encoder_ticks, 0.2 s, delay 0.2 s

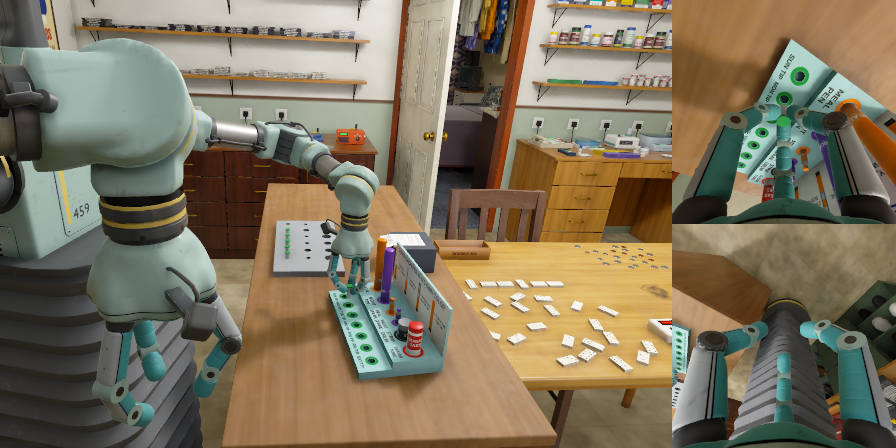R joints 134 62 -123 121 -103 104 1, 391 -322 302, 1 0 -100, -95 -32 -1, 43, tips 0 -29 147, 26 15 147, -25 15 146. L joints 71 52 -84 101 -134 101 100, 479 298 68, -1 0 -100, 13 99 0, 9, tips 0 12 146, 11 -6 146, -11 -7 146. Torso joints 477. Base. Camera 579 -617 592, -14 92 -37, 98 17 4
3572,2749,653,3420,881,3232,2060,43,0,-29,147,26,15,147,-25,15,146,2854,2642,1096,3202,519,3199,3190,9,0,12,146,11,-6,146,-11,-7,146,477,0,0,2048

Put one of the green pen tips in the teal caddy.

3572,2749,653,3419,881,3232,2060,43,0,-29,147,26,15,147,-25,15,146,2838,2639,1097,3195,513,3181,3195,0,0,7,144,4,-2,142,-5,-3,142,477,0,0,2048
